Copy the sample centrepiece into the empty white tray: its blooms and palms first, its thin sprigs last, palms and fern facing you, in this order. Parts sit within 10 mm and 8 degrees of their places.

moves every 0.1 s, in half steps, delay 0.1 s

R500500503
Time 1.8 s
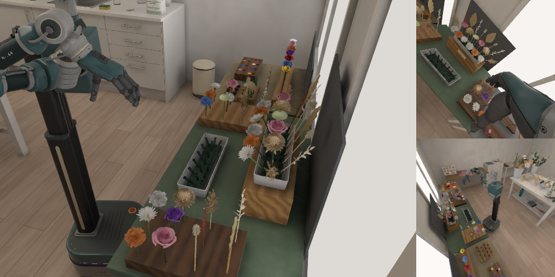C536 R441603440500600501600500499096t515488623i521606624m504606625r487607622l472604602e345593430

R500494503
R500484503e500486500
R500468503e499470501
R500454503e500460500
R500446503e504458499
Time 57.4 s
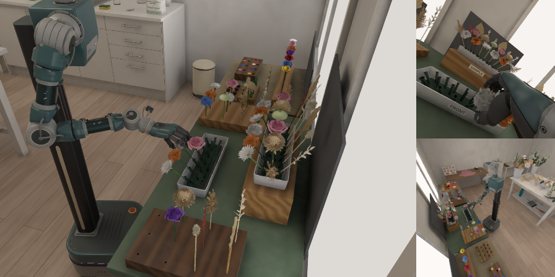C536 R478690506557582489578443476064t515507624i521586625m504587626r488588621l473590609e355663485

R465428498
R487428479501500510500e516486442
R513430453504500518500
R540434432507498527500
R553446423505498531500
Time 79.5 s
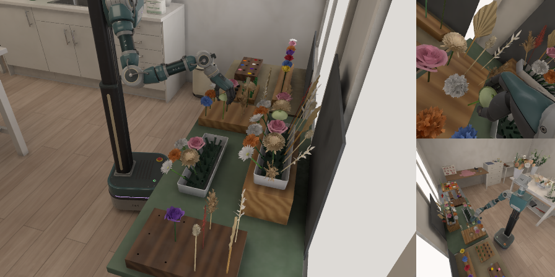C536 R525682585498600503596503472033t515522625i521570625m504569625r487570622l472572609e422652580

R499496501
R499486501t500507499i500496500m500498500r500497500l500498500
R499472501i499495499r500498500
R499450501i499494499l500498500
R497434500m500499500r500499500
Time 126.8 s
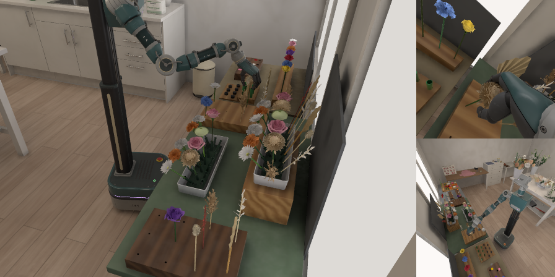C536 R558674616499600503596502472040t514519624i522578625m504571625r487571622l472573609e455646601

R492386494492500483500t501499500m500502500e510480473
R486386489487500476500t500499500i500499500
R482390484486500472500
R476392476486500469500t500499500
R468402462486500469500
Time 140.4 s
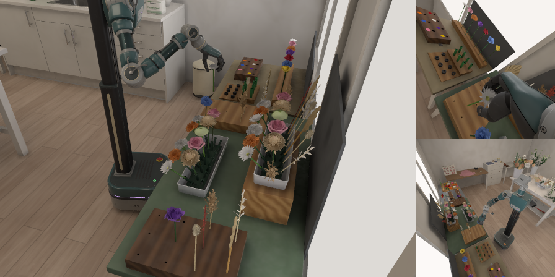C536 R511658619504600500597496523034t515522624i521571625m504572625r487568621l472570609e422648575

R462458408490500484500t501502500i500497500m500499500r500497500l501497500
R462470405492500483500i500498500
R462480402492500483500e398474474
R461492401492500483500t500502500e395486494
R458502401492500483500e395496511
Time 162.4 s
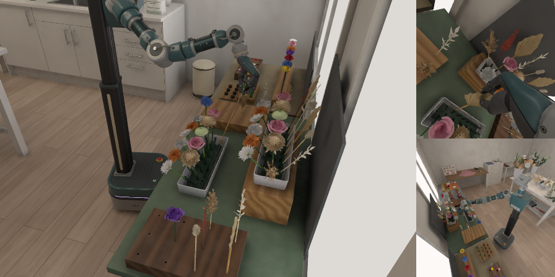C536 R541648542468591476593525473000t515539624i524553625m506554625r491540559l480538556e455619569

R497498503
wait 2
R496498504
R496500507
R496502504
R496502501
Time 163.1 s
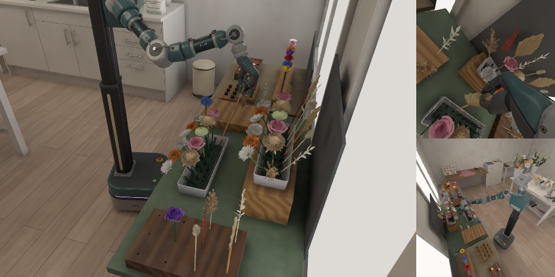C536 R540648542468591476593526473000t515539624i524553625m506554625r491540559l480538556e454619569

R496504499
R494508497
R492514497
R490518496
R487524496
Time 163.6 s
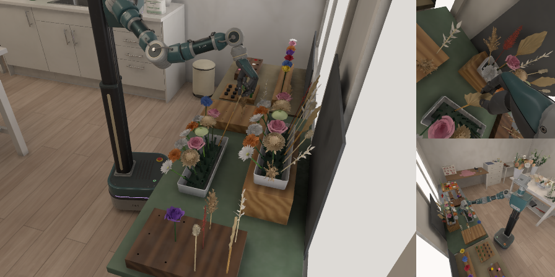C536 R540651541468591476593526474000t515539624i524553625m506554625r491540559l480538556e453620569

R486526494
R484526496
R489522497
R499520504497500503500
R508516511497500506500
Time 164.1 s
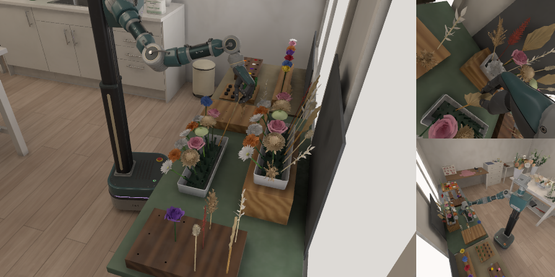C536 R537657540468591476593526473000t515539624i524553625m506554625r491540559l480538556e450623568

R510508513497500506500
hold
hold
hold
hold
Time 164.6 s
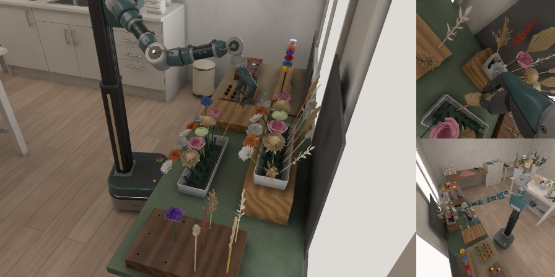C536 R539659541465590474592528473000t515539624i524553625m506554625r491540559l480538556e452623570

hold
Rt501508497i499496498m500496498l500499501
Rt500503499i500498499m500499499l500500501
Rt500499500i500501500m500501500l500501500
Rt500499500i500501500m500502500l500501500
Rt500498500i500502500m500502500
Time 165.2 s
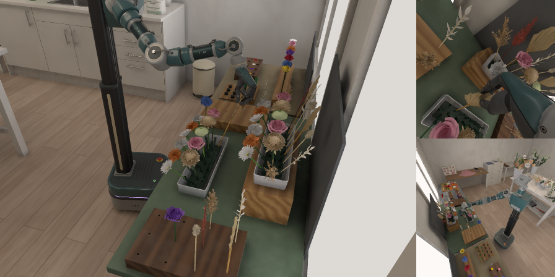C536 R539659541465590474592528473000t515539624i524553625m506555625r490540559l479538556e452623570

Rt500498500i500503500m500502500l501500500
Rt500495500i500507500m500505500r500500501
Rt500494500i500508500m500506500r500500503l500500502
Rr500500504
Rr500500504
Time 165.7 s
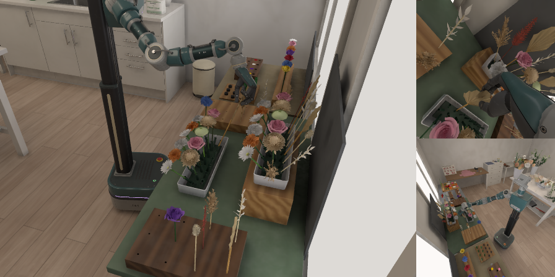C536 R539659541465590474592528473012t515533624i524561625m506561625r491540560l479538556e452623570

Rr499501503l500500501
R501488504r500500502l500500501
R506476509r500500502
R513456516l500501501
R517442520
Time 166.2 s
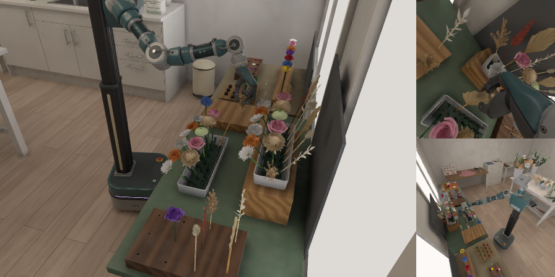C536 R539657541465590474592528473017t515531624i524564625m506563625r490540565l479538559e453622570

R518434516501500496500
R514438509506502492500
R507442493513504485500
R503444475517504480500
R503454458519504476500
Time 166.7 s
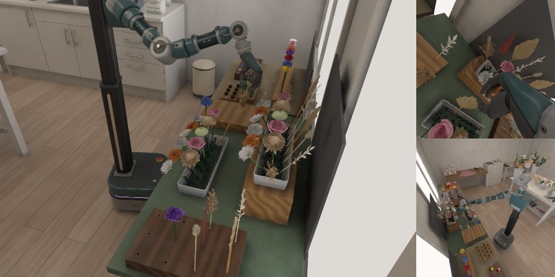C536 R544643543469593478593524473017t515531624i524564625m506563625r490540566l478539560e458616571

R502466448520504475500
R493482450517504477500
R482490456513504482500
R478498472507502490500
R480498483
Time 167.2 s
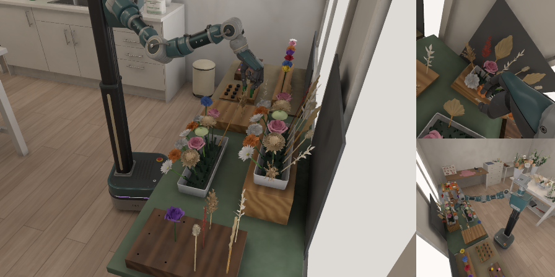C536 R544636532487599494595511472017t515531624i524564625m506563625r490540566l478539560e454614566

R487498496501500499500
hold
hold
hold
hold
R497498503 B500498500
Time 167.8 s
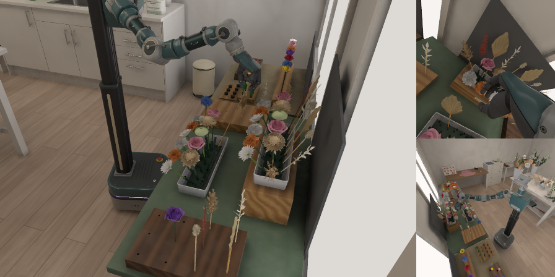C536 R542636529489599496596509472017t515531624i524564625m506563625r490540566l478539560e452615564

B499495500
B499491500
B498487500
B498484500
B497480500
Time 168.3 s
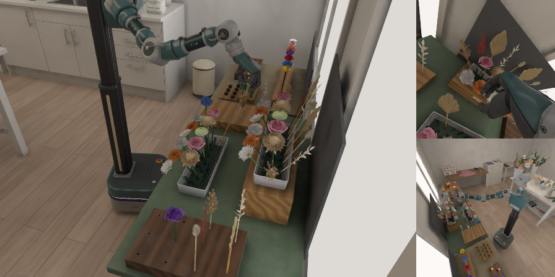C536 R542636526489599496596509472017t515531624i524564625m506563625r490540566l478539560e451615561

B497477500
B497474500
B497471500
B496468500
B495465501
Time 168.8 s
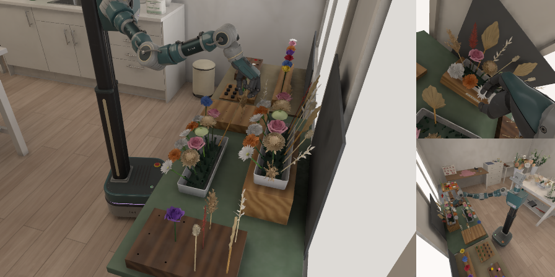C536 R540636513489599496596509472017t515531624i524564625m506563625r490540566l478539560e449615550

B495462501
B495459501
B494457500
B494455500
B494454500
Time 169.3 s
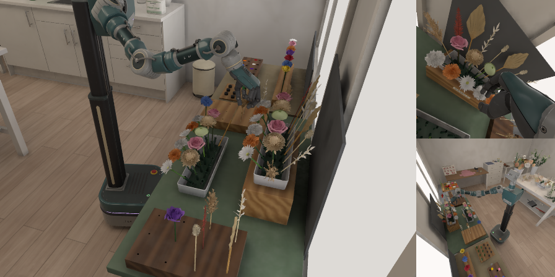C536 R537637493489599496596509472017t515531624i524564625m506563625r490540566l478539560e446615530

B494452500
B493451501
B493449501
B493449501
B493448500
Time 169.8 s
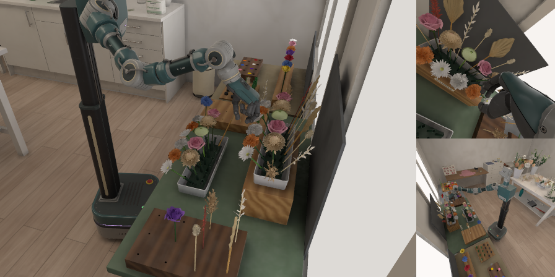C536 R533636471489599496596509473017t515531624i524564625m506563625r490540566l478539560e443615506

B493448500
B493447500
B494448501
B494448501
B494449501
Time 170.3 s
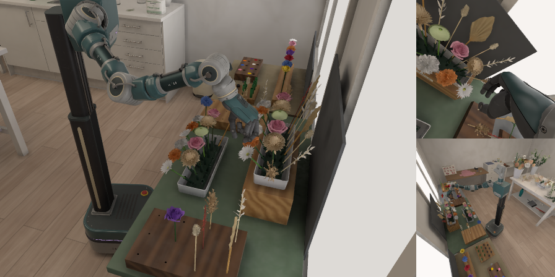C536 R529636443489599496596509473017t515531624i524564625m506563625r490540566l478539560e439615480

B493450500
B493451500
B494453500
B494454500
B494457500
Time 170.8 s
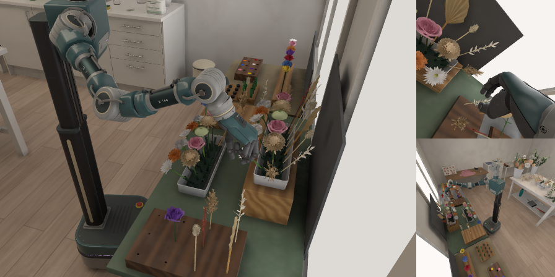C536 R525636418489599496596509473017t515531624i524564625m506563625r490540566l478539560e435615455

B494459501
B495461501
B495463501
B496466500
B496470500
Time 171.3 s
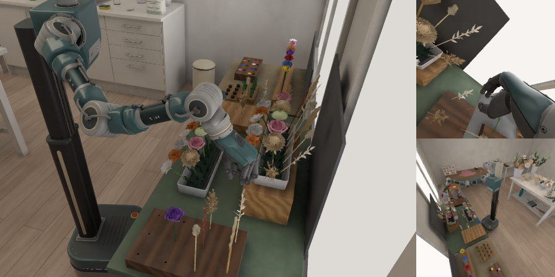C536 R523636398489599496596509473017t515531624i524564625m506563625r490540566l478539560e432615434

B497473500
B497476500
B497479500
B497482500
B498486500
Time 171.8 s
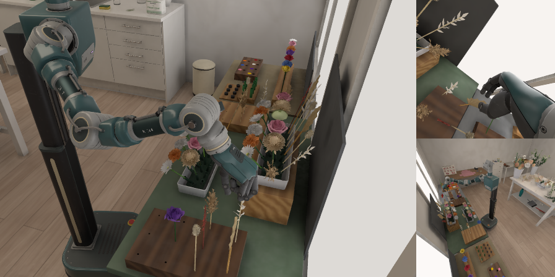C536 R521636386489599496596509473017t515531624i524564625m506563625r490540566l478539560e430615421

B499489500
B499493500
hold
hold
hold
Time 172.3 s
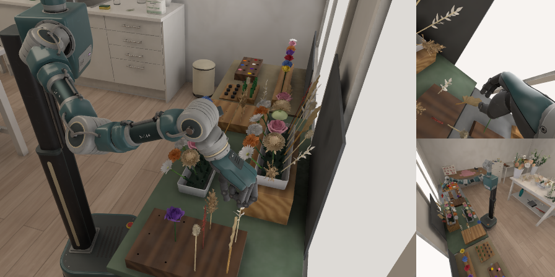C536 R520636381489599496596509473017t515531624i524564625m506563625r490540566l478539560e429615416

R500498497501500499500t500495500i500505500m500505500
R503500489504500496500t500492500i500507500m500508500
R499506479507502490500
R492516474510502487500
R487518479509502489500
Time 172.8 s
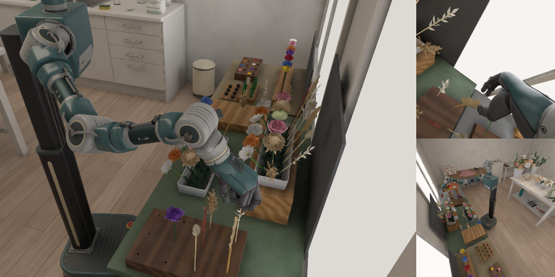C536 R521637379493600500596506473032t515524624i524570625m506570625r490540566l478539560e429614416

R489514489506502492500
R492506497
hold
R497498503
hold
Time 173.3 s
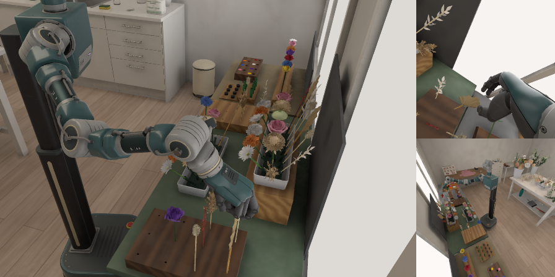C536 R520640376498600503596503472033t515523624i524571625m506571625r490540566l478539560e426616415

hold
R499506504
R501518507
R503538509
R501552507
R500558506
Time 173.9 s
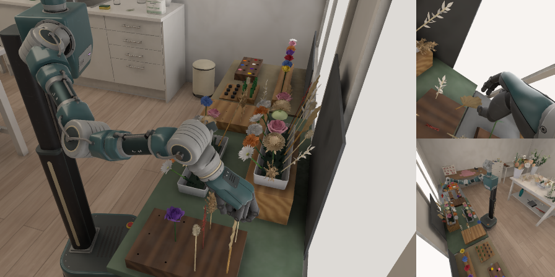C536 R520644377498600503596503472033t515523624i524571625m506571625r490540566l478539560e426618415

R497552506
R496538504
R496522504
R497508503
hold
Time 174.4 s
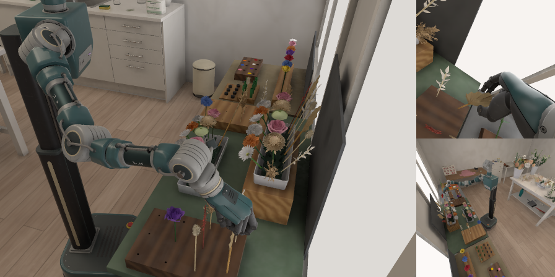C536 R520656377498600503596503472033t515523624i524571625m506571625r490540566l478539560e425622417

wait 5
R496496504
hold
hold
hold
Rt500506500i500495500m500495500
hold
Ri500495500m500495500
